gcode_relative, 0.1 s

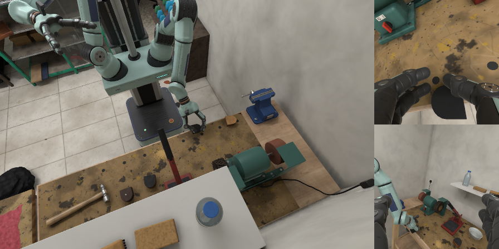R 337 -202 571, 76 65 -7, 65 -75 13, 152, tips 0 -92 177, 15 90 178, -15 90 178. L 663 203 46, 68 17 -71, -10 -94 -32, 20, tips 0 22 176, 15 -20 177, -15 -21 177. Camera 1141 -20 1081, -45 15 -88, 36 93 -3

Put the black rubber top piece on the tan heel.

T2 G91 G1 X-8.7 Y-2.7 Z0.0 A3.7 B-0.6 C-1.4 S24.4
